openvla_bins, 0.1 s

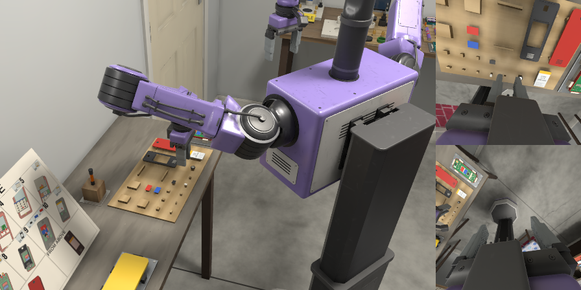R 199 -289 1386, -3 80 60, 82 -33 47, 94. L -108 43 1395, -3 79 61, 29 -58 76, 26. Base. Camera 962, 3 -80 -61

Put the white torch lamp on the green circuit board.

128 128 128 128 128 128 255 129 138 126 128 128 128 71 128 128 128
